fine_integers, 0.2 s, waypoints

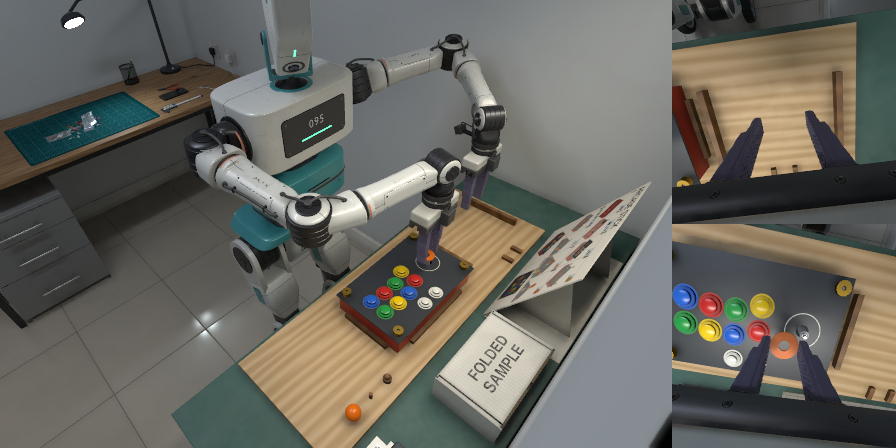R 460 61 936, 0 0 -100, -2 100 0, 39. L 423 341 920, 0 0 -100, 1 100 0, 60. Base. Camera 813 -588 1681, -54 51 -67, 72 70 -4
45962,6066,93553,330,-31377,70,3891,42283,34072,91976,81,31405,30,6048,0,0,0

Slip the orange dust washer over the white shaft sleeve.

44964,8744,93053,341,-31407,-27,3297,42259,34090,92001,65,31399,-9,6048,12,10,4
